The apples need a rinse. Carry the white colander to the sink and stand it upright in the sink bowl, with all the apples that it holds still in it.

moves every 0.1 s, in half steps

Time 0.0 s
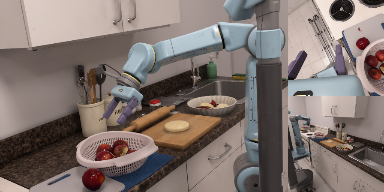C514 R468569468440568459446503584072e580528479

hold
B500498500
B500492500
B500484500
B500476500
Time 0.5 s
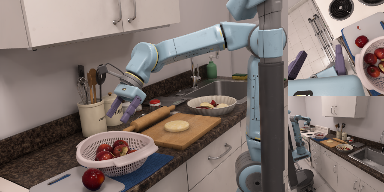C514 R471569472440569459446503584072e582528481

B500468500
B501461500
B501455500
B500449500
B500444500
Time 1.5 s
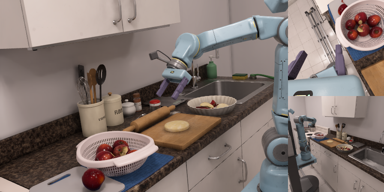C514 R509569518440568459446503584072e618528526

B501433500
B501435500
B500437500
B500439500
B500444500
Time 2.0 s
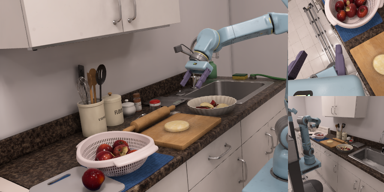C514 R531569546440568458446503584072e641528554

B500449500
B501453500
B501459500
B500467501
B500475501
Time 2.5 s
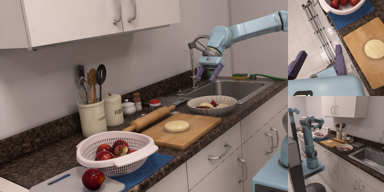C514 R545569563440568458445503584072e656528573

B500482500
B500491500
hold
hold
hold
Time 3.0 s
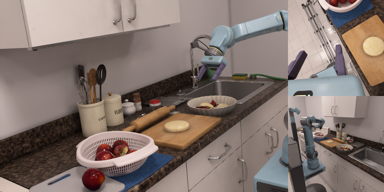C514 R547569566440568458445503584072e659528577

hold
hold
R497502499504496503470
R495502498510490506500
R487504497520480513500
R482508496530470519500
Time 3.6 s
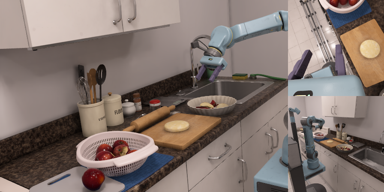C514 R546570565440569459439493579052e658528577

R476512492541458524500
R472514489550448529500
R469518491556440532500
R466522490563434536500
R466524490565430537500
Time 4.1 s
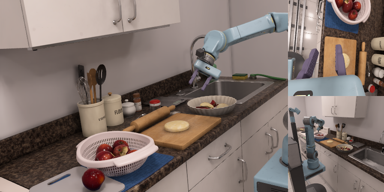C514 R538574563440571462420446525042e650528579

R466524490565428537500
R467524492564430535500
R467526492564428535500
R468528489564428535500
R469528491562428534500
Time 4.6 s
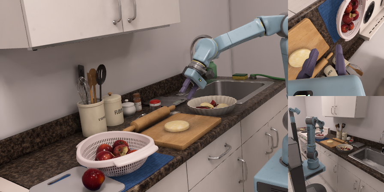C514 R529581561441573465450433445042e639528579

R470528490562428534500
R469530491563428533500
R470528490563428533500
R471530492563426533500
R471530492563424533500
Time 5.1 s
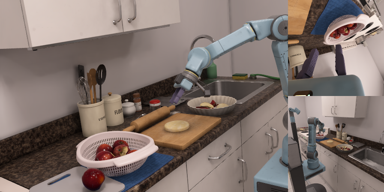C514 R520590558441574468530483406042e629530580

R470530490563426531500
R470530490561426532500
R472532489561426532500
R472532489563424531500
R474530488560426530500
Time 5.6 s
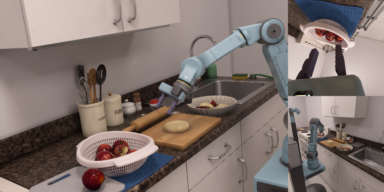C514 R512599555442575469579544458042e619533582

R476528492555432530500
R478526491549436527500
R482522491542448521500
R486516494530462516500
R491510496521474510500
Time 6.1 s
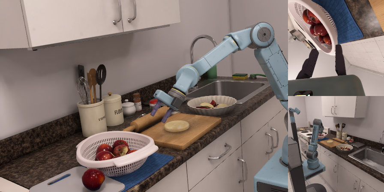C514 R507605553441575470572565522042e611536586

R493506499513484507500
R498502496506492504500
hold
hold
R496506497
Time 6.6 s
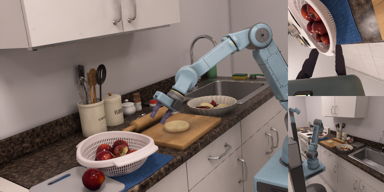C514 R506606552441575470566566535042e610536587

R492514493
R485524487
R478532482
R470544479
R464550478
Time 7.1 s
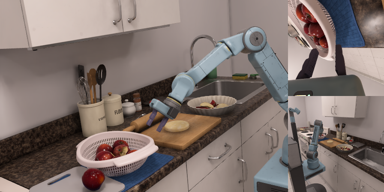C514 R501614548441575470567566535042e602540585

R464548478
R466544481
R470538484
R473530487
R476524487498500501500
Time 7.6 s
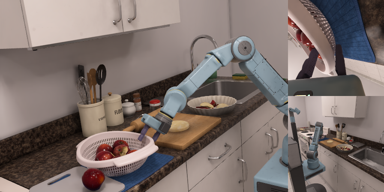C514 R492625543442575470567566535042e590547582

R477522489
R482516491
R489510492
R495506498
R497502499
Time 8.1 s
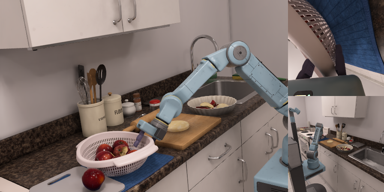C514 R488629541441575469566566535042e586551581

hold
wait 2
R500500500500500500460
R500500500500500500460
R500500500500500500460
R500500500500500500467
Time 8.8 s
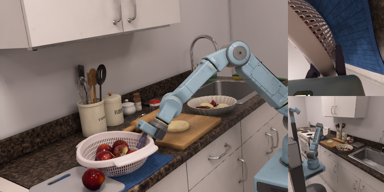C514 R488629541441575469567566535024e586551581

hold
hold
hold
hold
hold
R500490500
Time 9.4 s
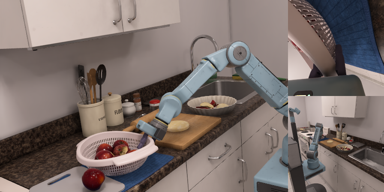C514 R488629541442576470567565536022e586551580

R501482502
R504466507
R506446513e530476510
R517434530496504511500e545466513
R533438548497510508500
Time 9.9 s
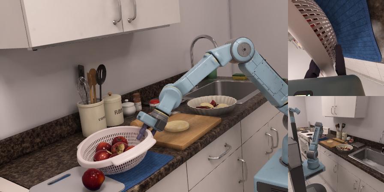C514 R490620545442576471568564535030e591547581

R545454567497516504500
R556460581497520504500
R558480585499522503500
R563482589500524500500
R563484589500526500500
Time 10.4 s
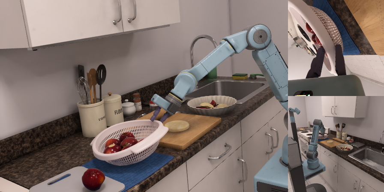C514 R505611566437575482572566521027e610536586

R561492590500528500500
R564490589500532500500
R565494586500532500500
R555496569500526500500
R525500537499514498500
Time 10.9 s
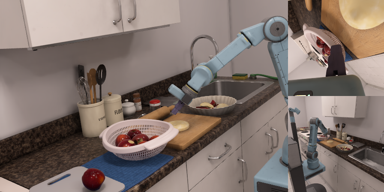C514 R521608589433574499574567501000e627530585

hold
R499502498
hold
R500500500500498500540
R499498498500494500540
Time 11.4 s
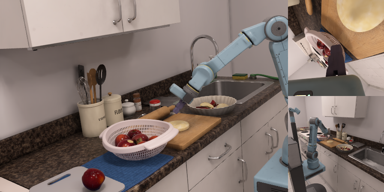C514 R522608590434575500575566500000e628530585

R497496495501484497540
R496494487503472496533
R496494482503464496500
R496490479503456496500
R496490479502450495500
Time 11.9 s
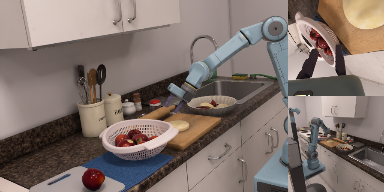C514 R521606586438577483574564522042e627531590

R495492480502452495500
R496492482502458495500
R498494487501470497500
R499496494500482500500
hold
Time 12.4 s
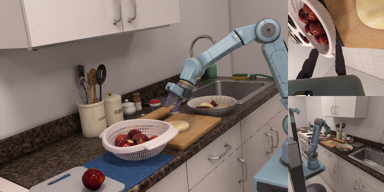C514 R521605583449579466565562545042e622533597

hold
R499500498
R496506497
R494512496
R488524495
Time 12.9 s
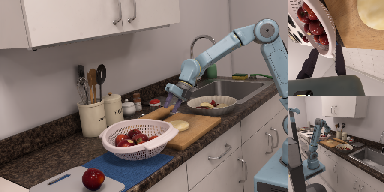C514 R520606582449579465564562546042e621534597

R482534491
R475544486e462520530
R470546481e457526539
R469544482e457524526
R472540480e459520512
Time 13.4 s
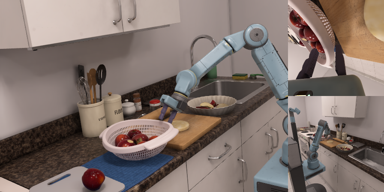C514 R513617578450579465564561546042e611539604

R478534482e464516504
R479528486e470516502
R479524486e473514500
R483522488e475514499
R487516491e481510498
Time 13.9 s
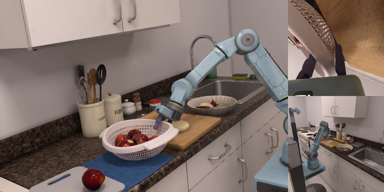C514 R507625574450579465564561546042e603543605

R490510494e487506497
Re493504499
R500502500
R500500500498500501500
hold
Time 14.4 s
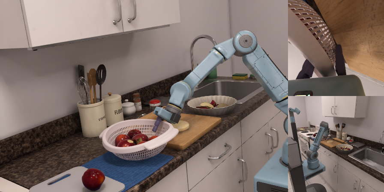C514 R506627573449579465564562546042e601544605

hold
R502500499500500500460
R500500500500500500460
R500500500500500500461
hold
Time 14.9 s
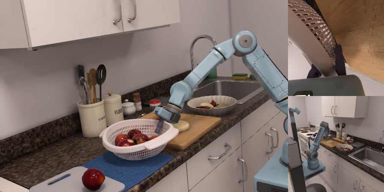C514 R506626573449578464564562546025e601544605

R501502502500500500500
hold
hold
hold
R501494502
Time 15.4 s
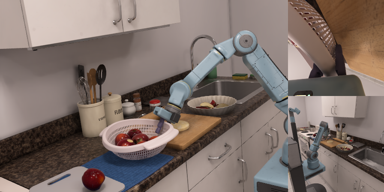C514 R506626572450580465564561547022e601544604

R501484502
R498466501493502508500
R495446498489500514500
R496436496489500514500
R498436496492500511500e526486503
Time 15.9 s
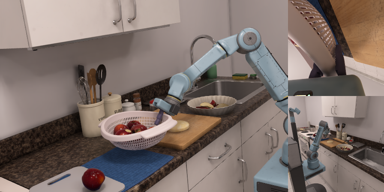C514 R506616573449578464564563545022e605542603

R498452496e519490502
R497468499e513496507
R497484499e507500510
R499490498e504502512
Re504502513
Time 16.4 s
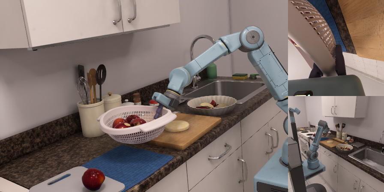C514 R506611572449578464563563545022e607540601

R500492500492500511500
R499492498490500512500
hold
hold
hold
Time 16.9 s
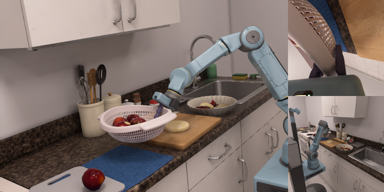C514 R506611573447576462562565544022e608540603

R499494498494500510500
R498494501
R503492505493502508500
R507490514493508508500
R514490524496512509500
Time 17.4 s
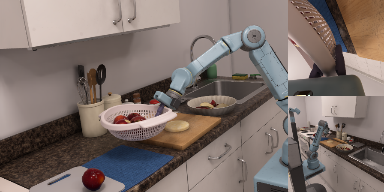C514 R507611575445575464563566541022e609540603

R521490532495516507500
R525488541495522507500
R531488554495526507500
R538486562495530507500
R539486565495534507500
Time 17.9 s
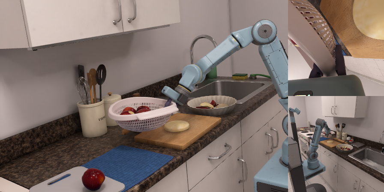C514 R516609590437575479572566523022e620535600

R540486567497536508500
R542486566497534508500
R543486568497534508500
R543486568497536508500
R542488566499536507500
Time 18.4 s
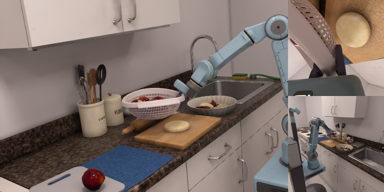C514 R530608609434575501575566495022e633530592

R542488566499536507500
R541488564500536509500
R544486565500536509500
R546488564502534508500
R546490564502534508500
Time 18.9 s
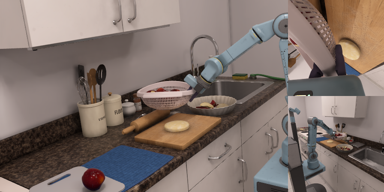C514 R544607628439576523569565468022e640529586

R546492564502534508500
R549492567504536507500
R552494568504536507500
R552496568504536507500
R555496573505536506500
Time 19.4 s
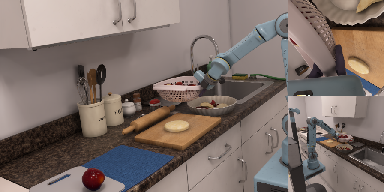C514 R558607647452577542554564445022e642528585

R555494578505534506500
R555492582505534506500
R556492586507536505500
R557492588506536504500e485502519
R555492593506536504500e478504522
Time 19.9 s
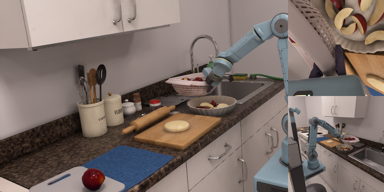C514 R572608667468578554534563430022e641529589

R563494607508540503500e472508534
R566498615508542503500e470512542
R559498605507538501500e470514546
R549500594509532500500e470516546
R550504596511530499500e467518550
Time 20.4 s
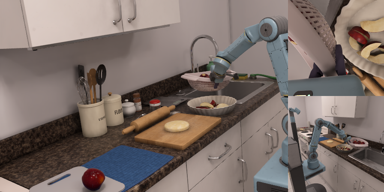C514 R587611695490579561507561421022e633532602

R551508598509530500500e465522555
R547514595509530500500e464526558
R546516591511528499500e464530558
R545516589510526497500e465534560
R541516582508524498500e468536556
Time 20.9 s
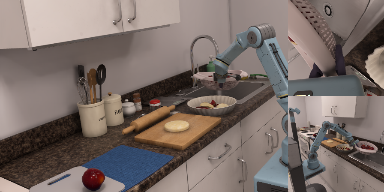C514 R600618720508580560485561422022e625539620

R537514573510520497500e471534550
R530510561510516497500e476530541
R521506547510512497500e479524530
R517502534510510497500e481518521
R511498521e483510511
